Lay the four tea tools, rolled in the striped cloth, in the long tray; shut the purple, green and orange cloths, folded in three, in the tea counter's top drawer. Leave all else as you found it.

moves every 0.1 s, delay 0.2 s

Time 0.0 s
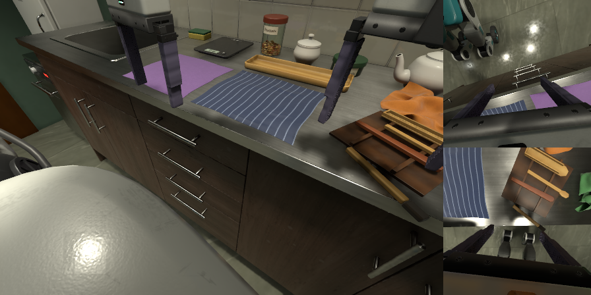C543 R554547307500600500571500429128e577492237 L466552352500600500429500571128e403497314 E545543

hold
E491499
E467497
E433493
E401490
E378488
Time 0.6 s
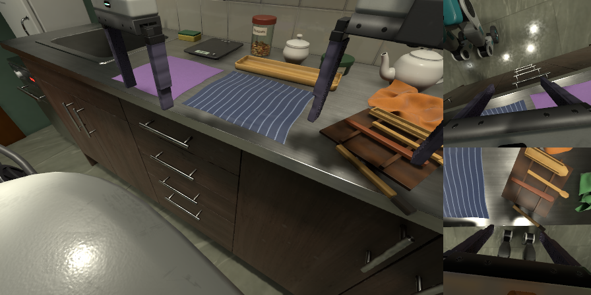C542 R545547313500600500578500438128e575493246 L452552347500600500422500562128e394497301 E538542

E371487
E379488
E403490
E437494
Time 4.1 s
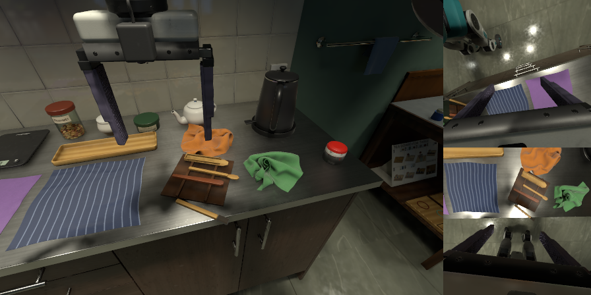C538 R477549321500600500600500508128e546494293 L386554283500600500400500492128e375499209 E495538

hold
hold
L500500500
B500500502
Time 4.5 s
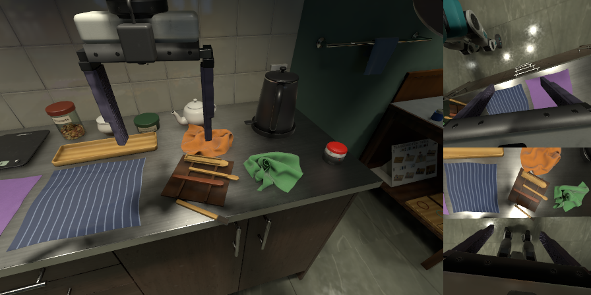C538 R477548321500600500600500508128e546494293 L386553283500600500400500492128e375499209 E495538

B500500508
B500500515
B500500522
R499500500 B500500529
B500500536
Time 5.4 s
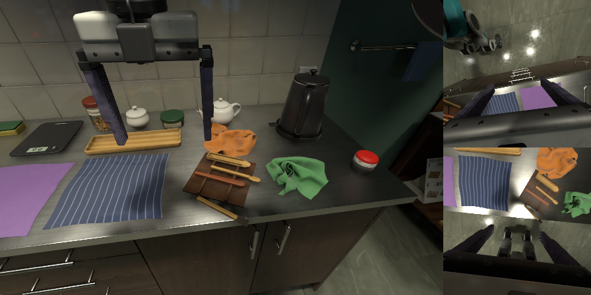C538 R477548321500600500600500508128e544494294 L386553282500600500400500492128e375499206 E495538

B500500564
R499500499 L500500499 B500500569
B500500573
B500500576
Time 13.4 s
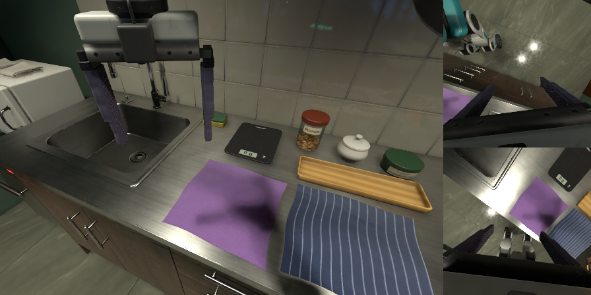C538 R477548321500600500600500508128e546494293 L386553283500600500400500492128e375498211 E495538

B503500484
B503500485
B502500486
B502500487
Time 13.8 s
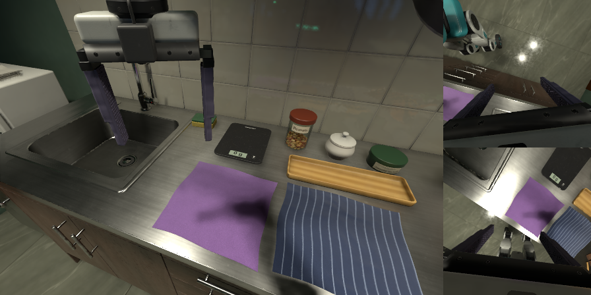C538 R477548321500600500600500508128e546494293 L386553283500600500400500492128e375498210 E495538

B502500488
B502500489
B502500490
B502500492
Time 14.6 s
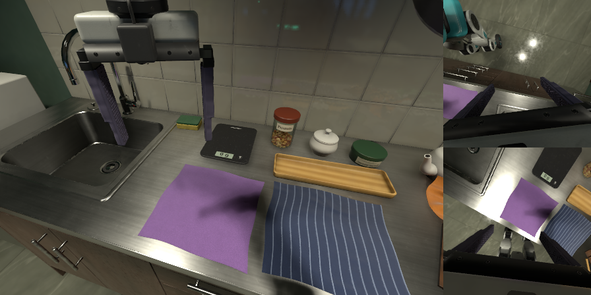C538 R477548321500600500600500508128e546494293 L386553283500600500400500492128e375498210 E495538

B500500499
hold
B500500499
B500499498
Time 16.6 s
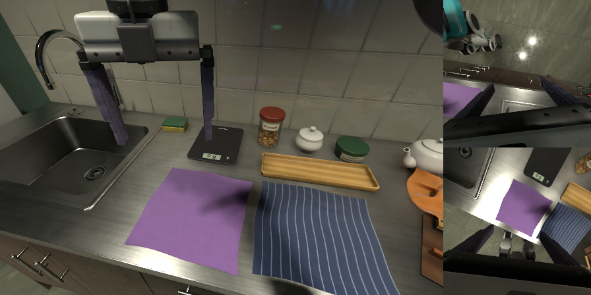C538 R477548321500600500600500508128e546494293 L386553283500600500400500492128e375498210 E495538

B497498519
hold
hold
hold
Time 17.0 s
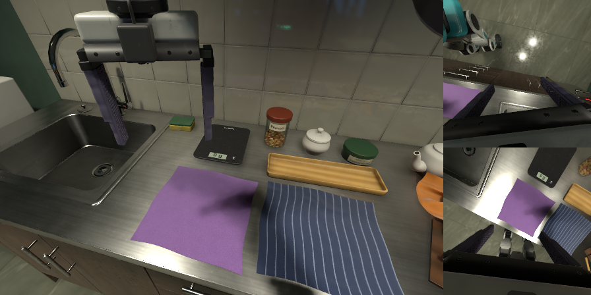C538 R477548321500600500600500508128e546494293 L386553283500600500400500492128e375499210 E495538

hold
hold
hold
hold
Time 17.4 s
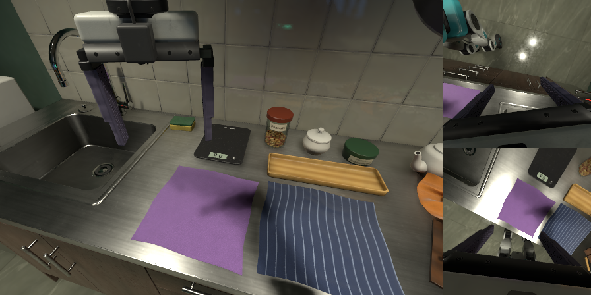C538 R477548321500600500600500508128e546494293 L387553283500600500400500492128e375499209 E495538

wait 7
B500500501
B499500504
B499500507
B498500508
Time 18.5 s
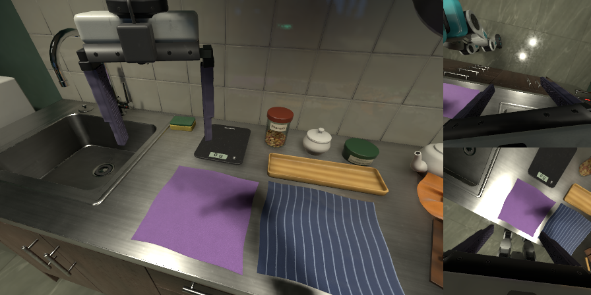C538 R477548321500600500600500508128e545494293 L386553283500600500400500492128e375498209 E495538

B499500507
B501500495
B501500481
B500500468
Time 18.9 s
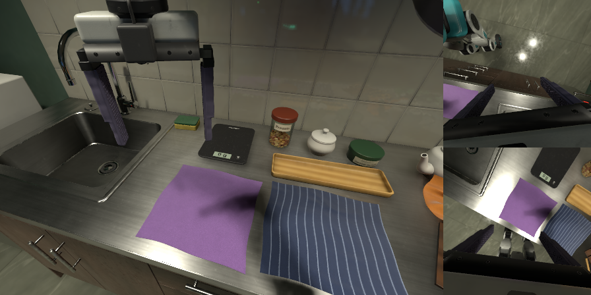C538 R477548321500600500600500508128e546494293 L386553283500600500400500492128e375499210 E495538

L501500501 B500500455
R501500500 B500500443
R501500501 L501500501 B500500436
B500500435
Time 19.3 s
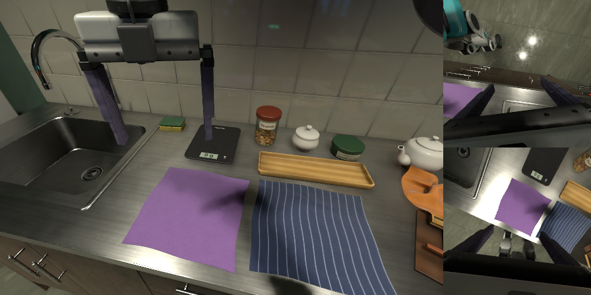C538 R477548321500600500600500508128e546494293 L387554283500600500400500492128e375498210 E495538

R501500499 B500500439
B500500447
B500500460
R499500500 B500500477
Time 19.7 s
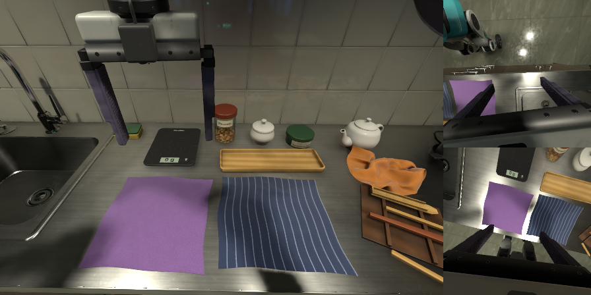C538 R478548321500600500600500508128e548494292 L387553283500600500400500492128e375498212 E495538

L499500499
R498500499
L499500499
hold
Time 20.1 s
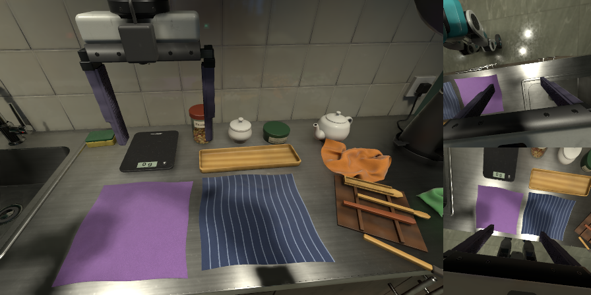C538 R477548321500600500600500508128e546494293 L387553283500600500400500492128e375498210 E495538

hold
hold
hold
E495502
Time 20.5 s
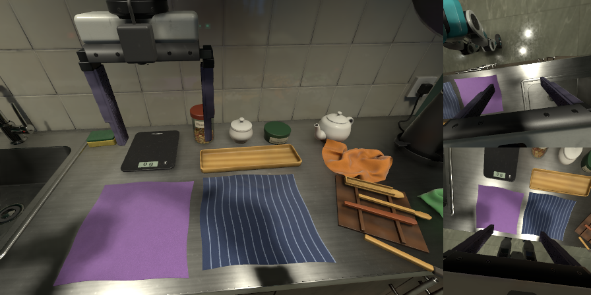C538 R477549321500600500600500508128e546494293 L386553283500600500400500492128e375499209 E495538

E473512
E443526
E416537
E408541
E422535
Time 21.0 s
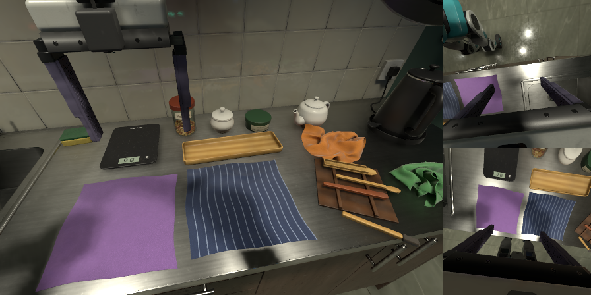C543 R460547316500600500596500527128e533493302 L379552261500600500404500473128e381497187 E484543

E451522
hold
hold
hold
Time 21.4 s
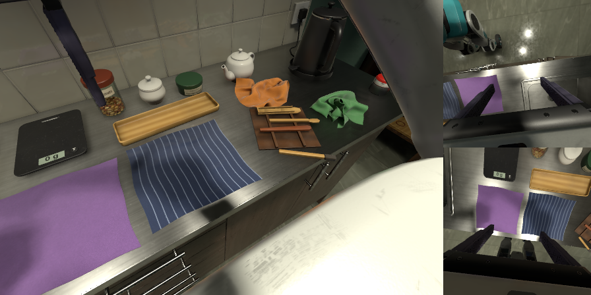C550 R439545304500600500585500552128e513490309 L376550228500600500415500448128e398495158 E468550

hold
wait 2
R503501502500502500460
R506502505500504500460
R512504509500507500460
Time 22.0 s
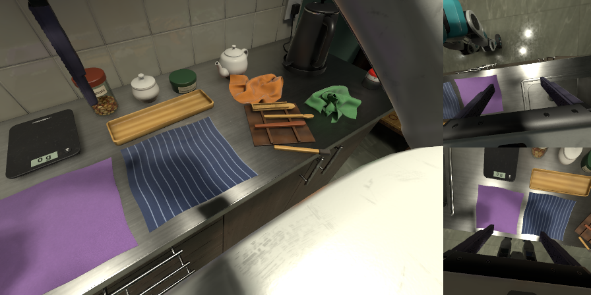C550 R439545304500600500586500552128e513490310 L376550228500600500415500447128e398495157 E468550

R517507513500510500500
R523509517500513500460
R527510520500516500460
R529510522500517500460
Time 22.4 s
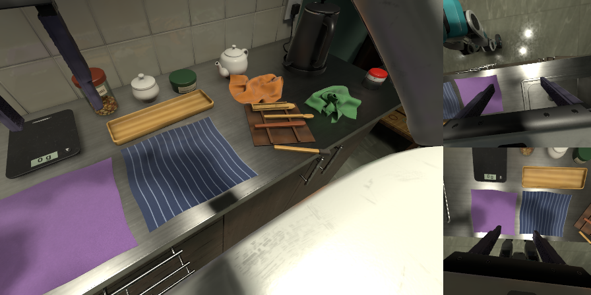C550 R446548309500600500592500539088e521490315 L376550228500600500415500447128e398495157 E468550

R529511522499518500473e530499513
R530511522499518499500e530499511
R530511522500517499500e529501510
R529511523500517500500e529502509
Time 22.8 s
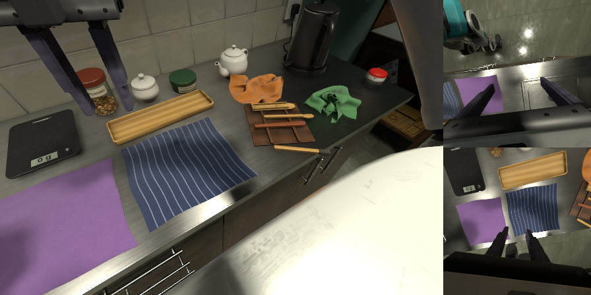C550 R459553319500600500599500512043e534490321 L376550228500600500415500447128e398495157 E468550

R529511522500518500500
R530511522500518499500
R529511522500518499500
R529511522500518500500
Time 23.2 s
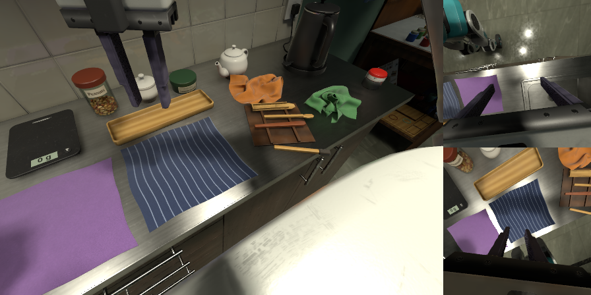C550 R472558328500600500599500486042e547491325 L376550228500600500415500447128e398495157 E468550

R529511522500517500500
R530511523500517499500e525504501
R529511522500518499500
R529511522500518500500
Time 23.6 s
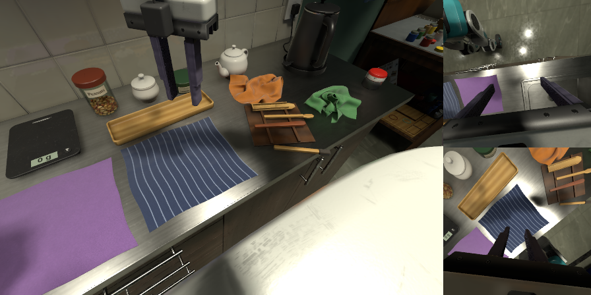C550 R485563338500600500591500460042e560494327 L376550228500600500415500447128e398495157 E468550

R530511523501517500500
R530511522500517499500
R529511522500518499500e520506499
R529511522500518500500e520506498
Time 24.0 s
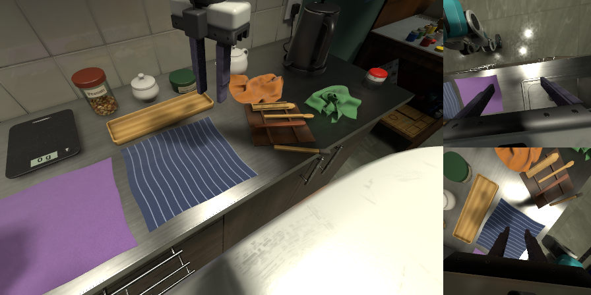C550 R498567348500600500577500437042e570498327 L376549228500600500415500447128e398495157 E468550

R529511522501518500500e521513500
R529511523501518500500e520518502
R530511523500517499500
R529511522500517499500
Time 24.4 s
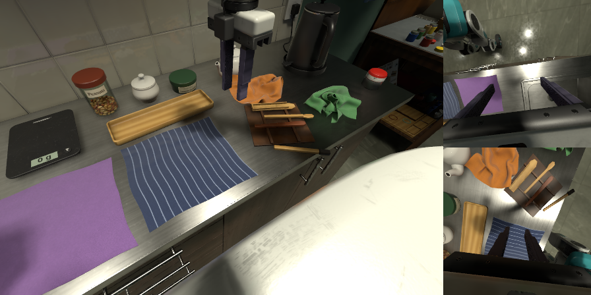C550 R511573358500600500557500418042e580503327 L376550228500600500415500447128e398495157 E468550

R529512521500518500500e517518500
R529511522500518500500
R529511522500517500500
R527512521501517499500
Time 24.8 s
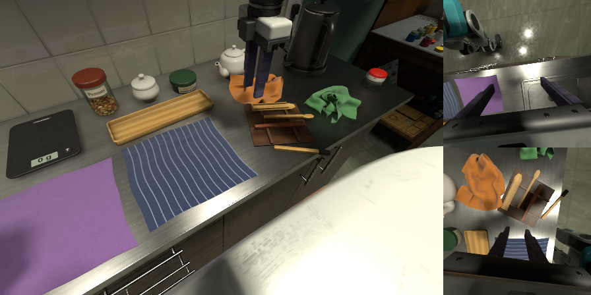C550 R524578367500600499533499406042e587510327 L376550228500600500415500447128e398495157 E468550

R525514520501517499500
R525520522500513500500e508518501
R527526523500507500500e507518501
R523528520
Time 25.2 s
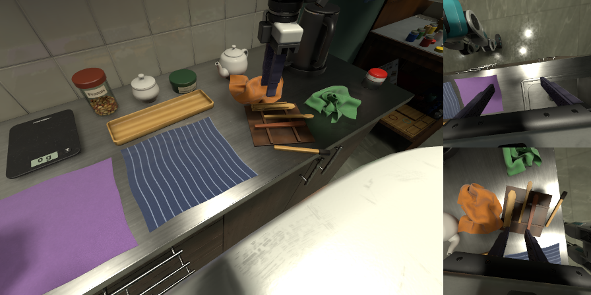C550 R536584377500600499510499400042e591516326 L376550228500600500415500447128e398495157 E468550

R516525515
R509518510501500500500
R505511507
R503505503
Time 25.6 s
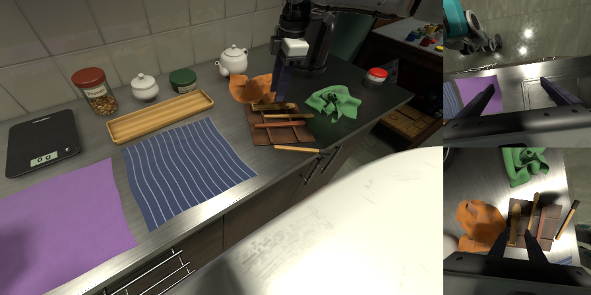C550 R543595383500600499507499400042e592520327 L376549228500600500415500447128e398495157 E468550

hold
hold
hold
hold
hold
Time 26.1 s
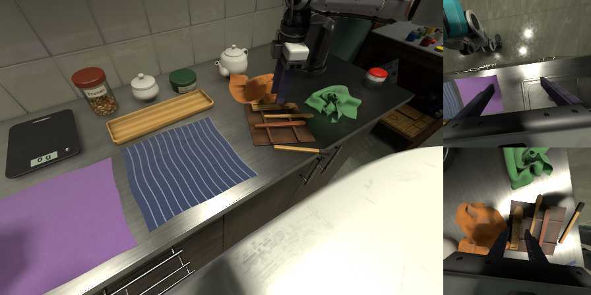C550 R544596384500600500507500400042e592521327 L376549228500600500415500447128e398495157 E468550

R500501500
R500503500
R500507501
R500511501
R500514501
R500515501
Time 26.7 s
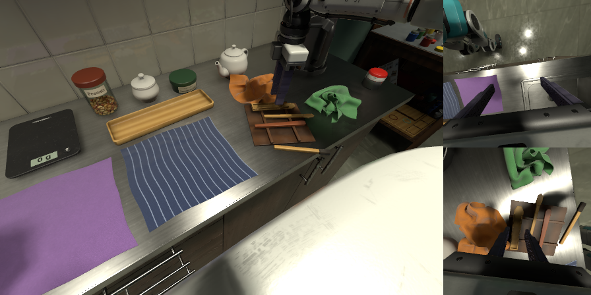C550 R544598384500600500507500400042e592521327 L376549228500600500415500447128e398495157 E468550

R500513501
R500511500
R499508500
R500505500
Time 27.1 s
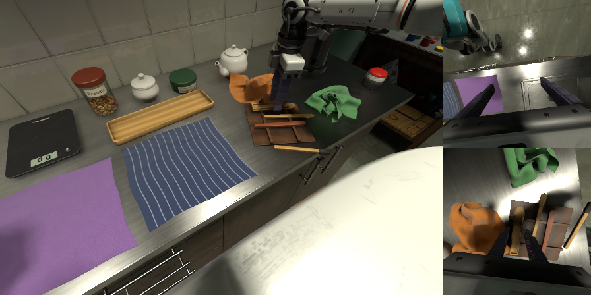C550 R544604385500600500507500400042e591523328 L376549228500600500415500447128e398495157 E468550

hold
hold
R500500500
hold
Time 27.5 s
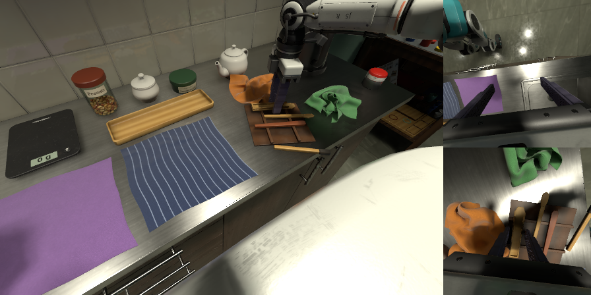C550 R544606385500600500507500400042e591524328 L376549228500600500415500447128e398495157 E468550

R500500500500500500495
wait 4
R499500500500500500495
hold
R500500500500500500495
